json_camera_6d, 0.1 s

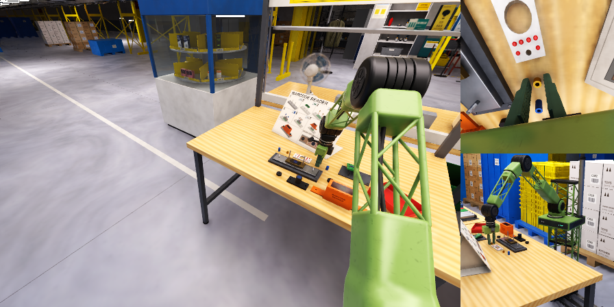R 483 64 1060, 0 82 58, 62 -45 64, 24. Base. Camera 666, 0 -82 -58
{"arm": {"position": [0.483, 0.064, 1.060], "rotation": [-0.784, -0.357, 0.508, 0.621, -0.453, 0.639], "gripper": 0.024}, "base": [0.000, 0.000, 0.000]}

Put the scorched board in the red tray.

{"arm": {"position": [0.483, 0.062, 1.059], "rotation": [-0.784, -0.357, 0.508, 0.621, -0.455, 0.638], "gripper": 0.024}, "base": [0.000, 0.000, 0.000]}
